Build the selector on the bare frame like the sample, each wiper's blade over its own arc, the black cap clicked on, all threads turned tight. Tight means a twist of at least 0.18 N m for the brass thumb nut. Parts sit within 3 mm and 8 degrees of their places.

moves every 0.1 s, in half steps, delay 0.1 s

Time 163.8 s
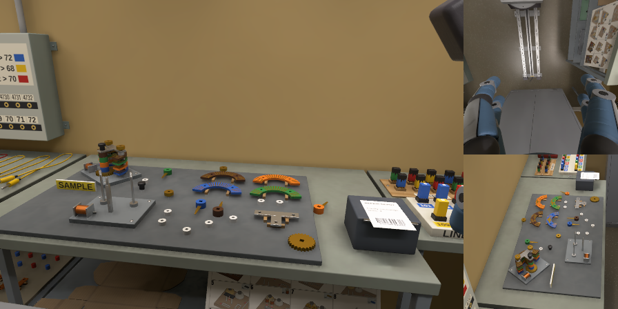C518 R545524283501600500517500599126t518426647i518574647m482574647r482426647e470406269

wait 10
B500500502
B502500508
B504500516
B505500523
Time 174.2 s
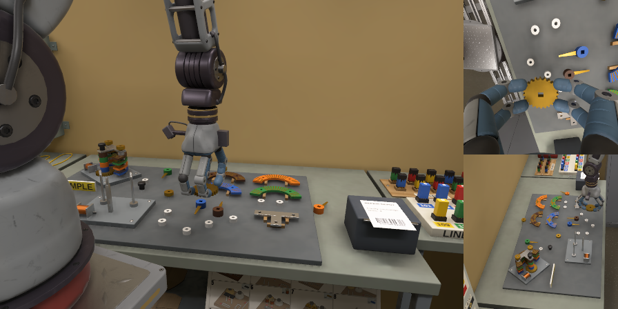C518 R485566408501600500531500595037t519473631i518526631m482527631r482472631e469417373

R379476530498488501500
R380476532500488500500
R380478532501488502500
R383480532501490502500
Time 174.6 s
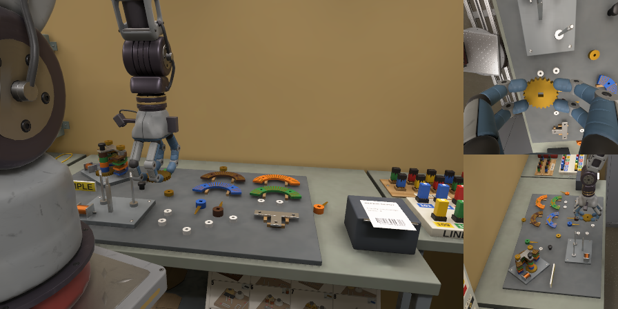C518 R458561414501600500523500597037t519473631i518526631m482527631r482472631e452414373

R392486529499492503500
R409492525499494503500
R440508517501496502500
R468518509
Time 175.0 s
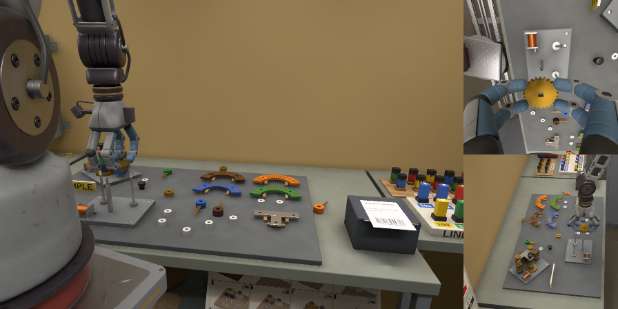C518 R433558421500600500517500599037t519473631i518526631m482527631r482472631e437415374

R487516506
R495508503
R498504501
hold
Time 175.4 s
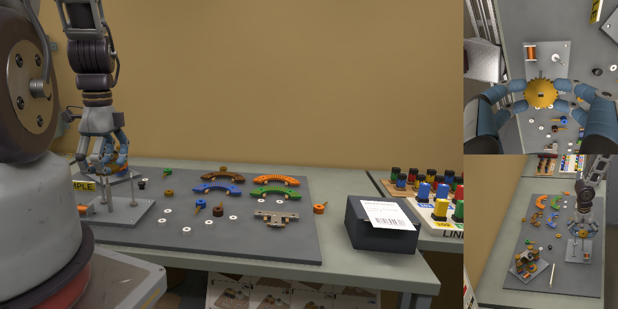C518 R430561422500600500516500599037t519473631i518526631m482527631r482472631e436416376

hold
hold
R500500500
R500504500
R497508499
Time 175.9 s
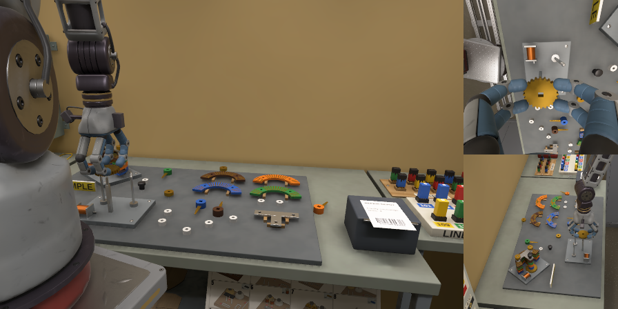C518 R430561422500600500516500599037t519473631i518526631m482527631r482472631e436416377

R497510499
R499508498
R500508500
R498508501
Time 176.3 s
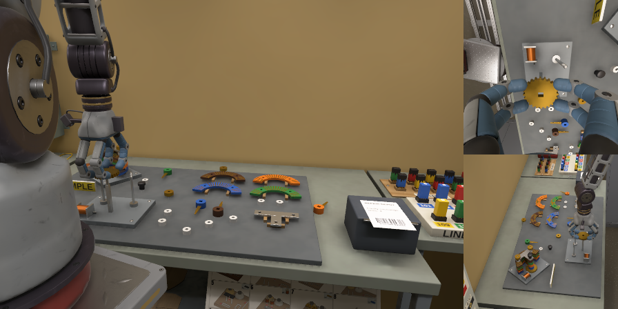C518 R430563422500600500516500599037t519473631i518526631m482527631r482472631e436417378

R498510501
R500508500
R500508500
R500508500
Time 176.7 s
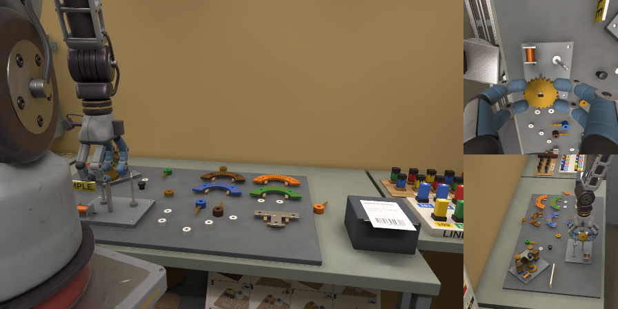C518 R430565422500600500516500599037t519473631i518526631m482527631r482472631e436419380

R500510500
R500510500
R500510500
R500508500
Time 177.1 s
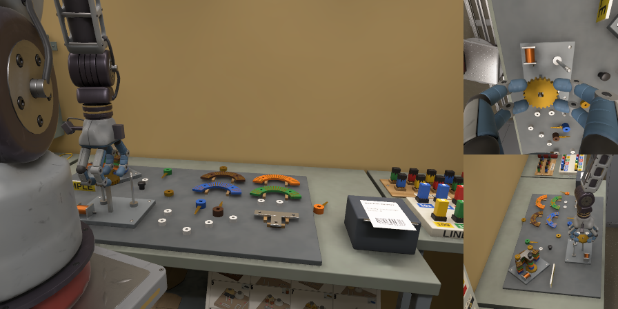C518 R430568422500600500516500599037t519473631i518526631m482527631r482472631e435420381

R500508500
R500508500
R500510500
R500508500
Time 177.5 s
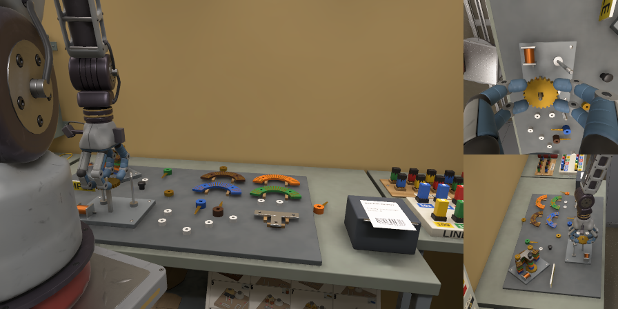C518 R430570422500600500516500599037t519473631i518526631m482527631r482472631e435421383

hold
hold
Rt500505498m500490495
hold
R500508500
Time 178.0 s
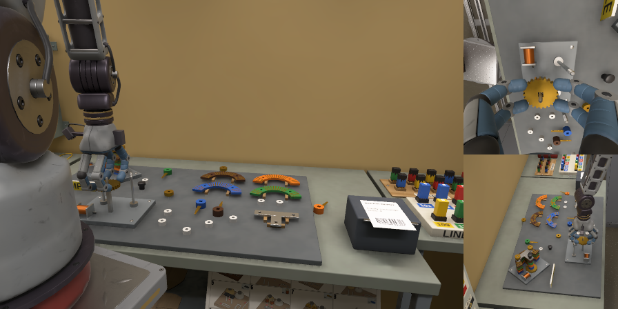C518 R430571422500600500516500599037t519473631i518526631m482527631r482472631e435422384

R502524499
R502536499
R500542500
R500544500
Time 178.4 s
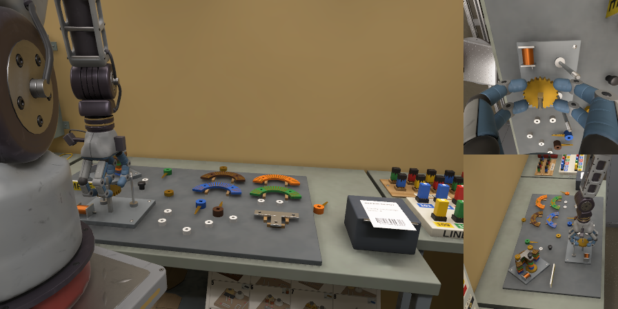C518 R430575422500600500516500599037t519473631i518526631m482527631r482472631e434425387

R500544500
R499536498
R499526498
R500516500t500502499i500495498m500495498r500506498
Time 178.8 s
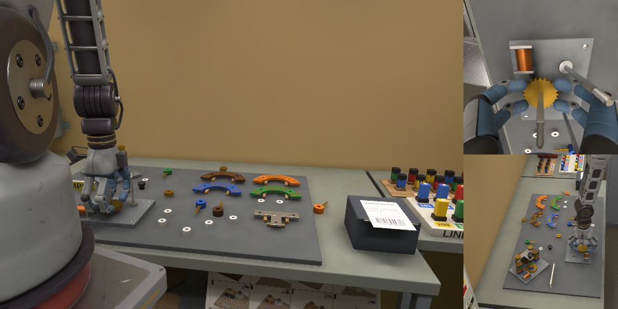C518 R430584422500600500516500599037t519473631i518526631m482527631r482472631e433432394

R502508499t500499500i500499500m500499500r500500501
Ri500501500m500501500r500499500
hold
Rt500498500i500502500m500502500r500498500
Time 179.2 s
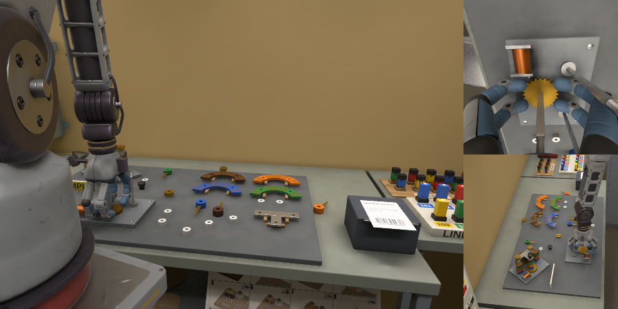C518 R430587422500600500516500599038t519473631i518527631m482528631r482472631e433433396

Rt500498500m500502500r500498500
Rt500497500i500504500m500503500r500497500
hold
hold
Rr500500499
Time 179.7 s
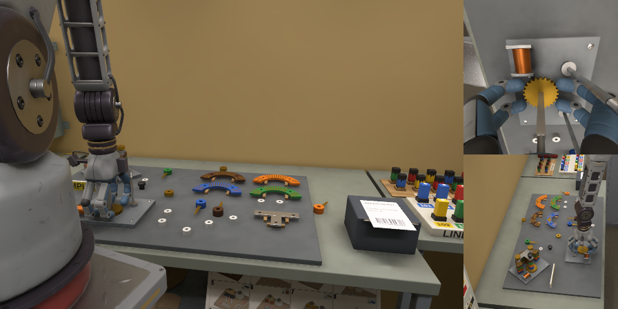C518 R430587422500600500516500599045t519469631i518531631m482531631r482469631e433433396

Rt500500499
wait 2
R500470500
R498438501
R500412500
R500402500
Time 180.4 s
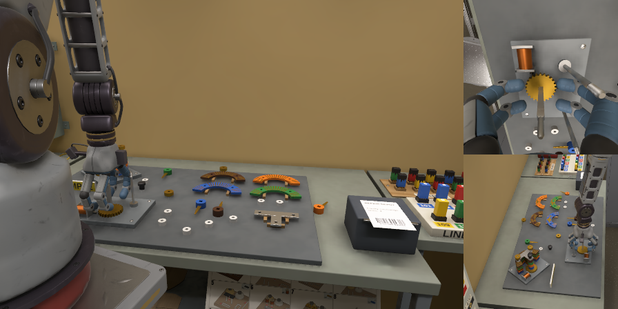C518 R430580422500600501516499599046t519469630i518531631m482531631r482469630e434428391

R500408500
R500428500
R500460500
hold
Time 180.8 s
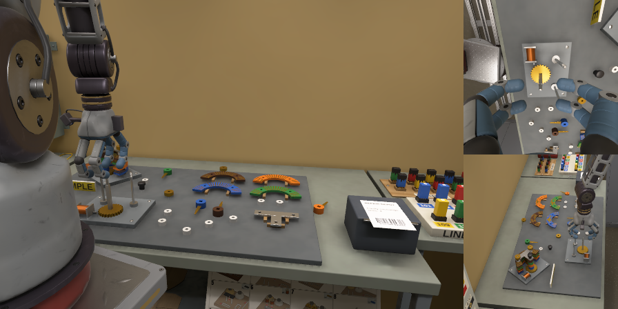C518 R430560422500600501516499599046t519469630i518531631m482531631r482469630e436415375

hold
R500500500
Rt500499501
Rt500495506i500505505m500505505r500495506
Rt500482514i500518513m500518513r500481514
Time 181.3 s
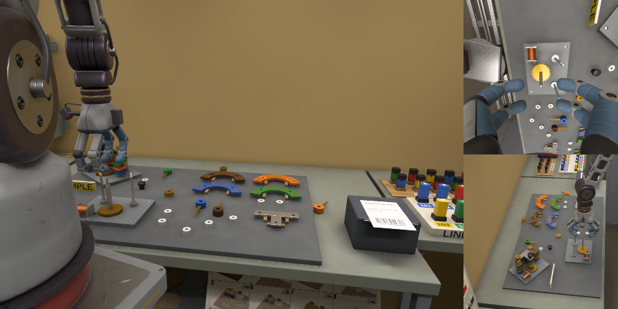C518 R430559422500600500516500599049t519467633i518532632m482533632r482468632e436415375

Rt500472515i500533515m500533515r500467515
Rt500467509i500535509m500535509r500465509
Rt500477502
Rt500487499i500510500
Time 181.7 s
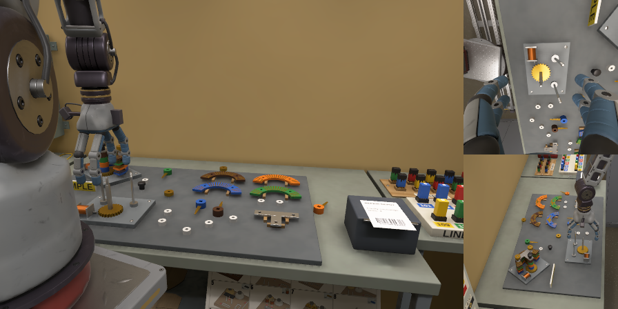C518 R430559422500600500516500599118t519434648i518569647m482569647r482431647e436415375

hold
Rm500501500
R505500504
R530500521
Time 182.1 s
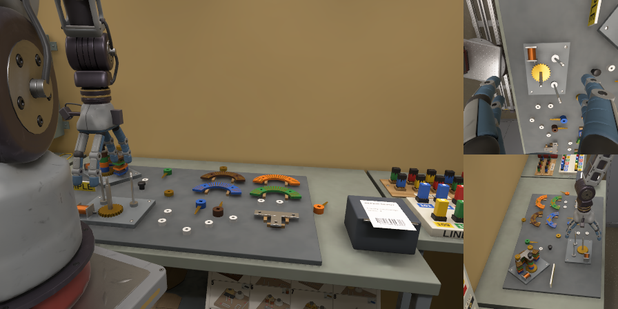C518 R430559422500600500516500599126t519426646i518574647m482574646r482426647e436415375

R560498538
R579500549
R588502555t500502500i500498500m500498500r500501500
R589510557t500506500i500495500m500494500r500505500
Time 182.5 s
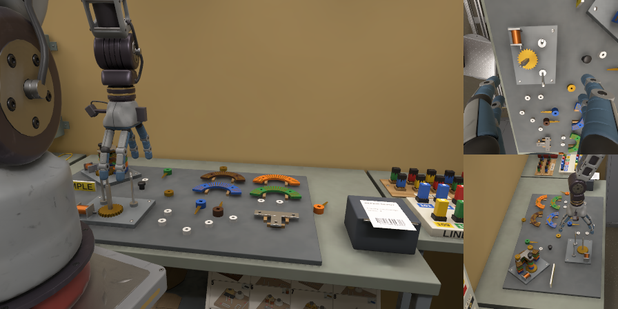C518 R446559432500600500516500599126t519427647i518573647m482574647r482427647e445418380

R589518557t500509500i500492500m500492500r500508500
R590532559t500510500i500490500m500490500r500510500
R594542561500498500500t500509500i500490499m500490500r500510499
R598548561t500507500i500490499m500490500r500510499
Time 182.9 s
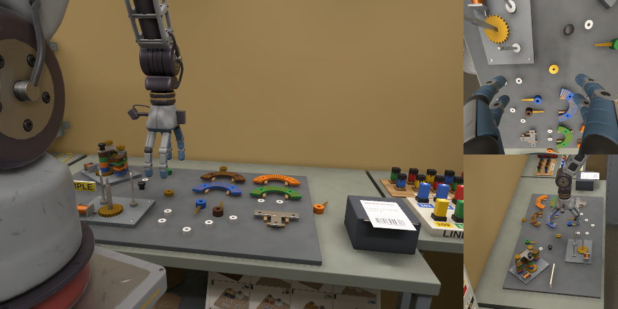C518 R463564443500600500516500599109t519438647i518563647m482563647r482437647e454424387

R602548563t500505500i500490500m500490500r500510500
R597546562t500505500i500490500m500489500r500510500
R586542556t500506500i500489500m500489500r500511500
R565532542t500507500i500489500m500489500r500511500
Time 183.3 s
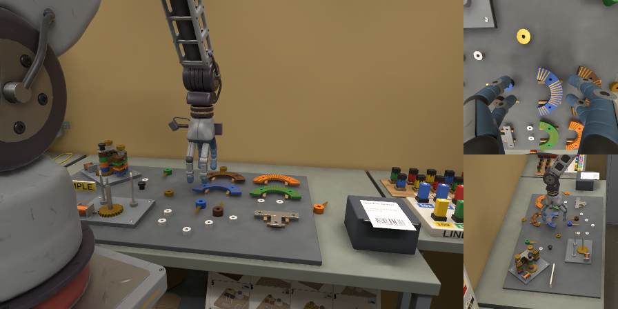C518 R485574456499600499515501599089t519445647i518550647m482550647r482450647e467438397

R544522529t500508500i500489500m500489500r500511500
R524510515t500508500i500489500m500488500r500511500
R510504508t500508500i500489500m500488500r500512500
Rt500508500i500490500m500494500r500510500
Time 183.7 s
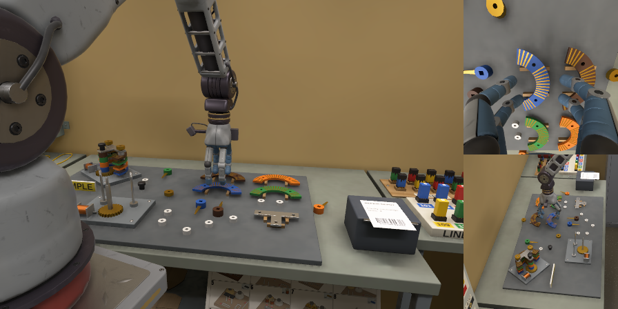C518 R494578462500600500515500599063t519457647i518535647m482535647r482465647e473446402

R500502500t500509500i500495500m500495500r500505500
Rt500510500i500496500m500496500r500503500
Rt500503500i500499500m500499500r500501500
Rt500503499i500492498m500493498r500507498
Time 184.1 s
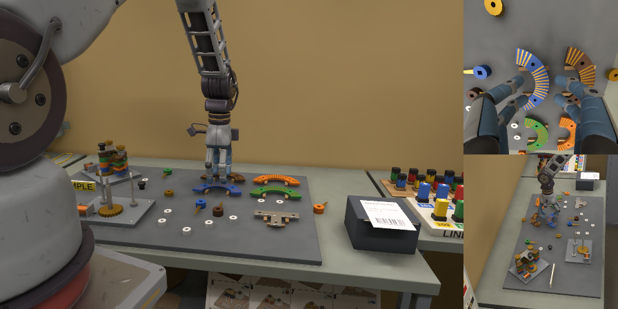C518 R494579462500600500515500599047t519467647i518530647m482530647r482470647e473447402

Rt500502500i500499500m500499500r500501500
hold
Rt500504500i500497500m500496500r500504500
Rt500501500i500501500m500501500r500499500
Rt500502500m500501500
hold
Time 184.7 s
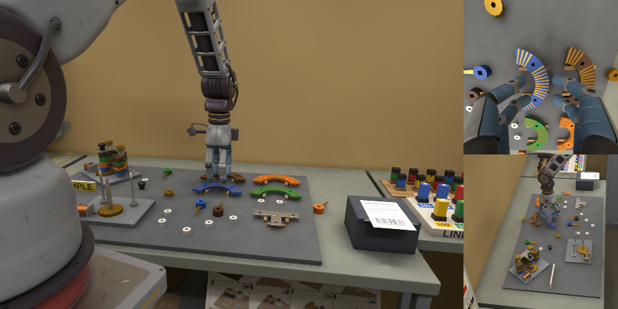C518 R494579462500600500515500599039t519470647i518526646m482526646r482474646e473447402

hold
R500518500
R499534498
R499536498
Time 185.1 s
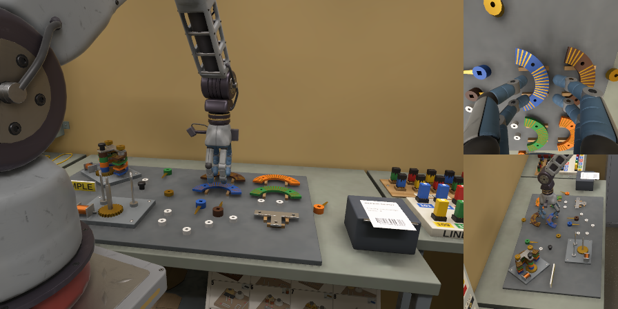C518 R494580462500600500515500599040t519471647i518528646m482528647r482472646e473447402

R499526498
R501516502
hold
hold
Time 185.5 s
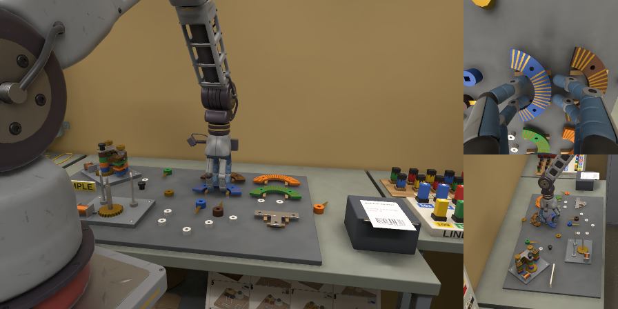C518 R494586462500600500515500599040t519471647i518528646m482528647r482472646e474451405

Rt500502500i500499500m500498500r500501500
Rt500505500i500495500m500495500r500505500
Rt500508500i500492500r500508500
Rt500505500i500495500m500495500r500504500
Rt500505500i500495500m500495500r500504500
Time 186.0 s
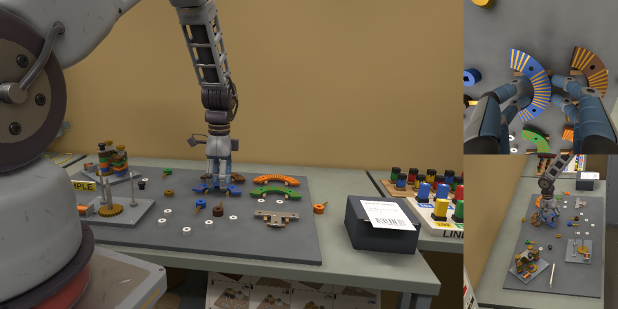C518 R494586462500600500515500599032t519476647i518524646m482524647r482476646e474451405

Rt500501500i500501500m500495500r500505500
Rt500503499i500496499m500496499r500504499
Rt500509497i500488496m500489496r500511496
Rt500513495i500481493m500483493r500517493
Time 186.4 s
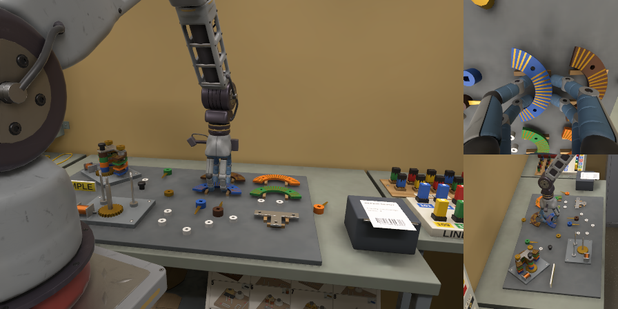C518 R494586462500600500515500599028t519479647i518522647m482522647r482478647e474451405

Rt500510496i500485495m500487495r500513495
Rt500509497r500512496
Rm500487496
Ri500486496
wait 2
R500474500
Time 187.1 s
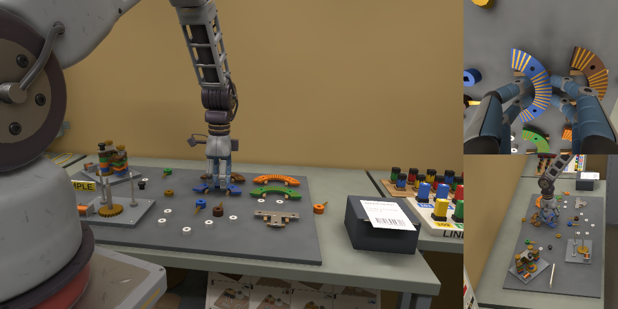C518 R494586462500600500515500599025t518480646i518521646m482521646r482480646e474451405

R496450498
R480444491
R460452483
R433452469
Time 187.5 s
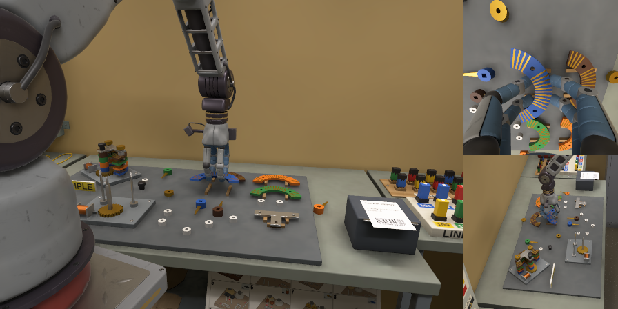C518 R491577460500600500515500599025t518480646i518521646m482521646r482480646e472445401

R410452460
R395452455
R393452452
R395454451
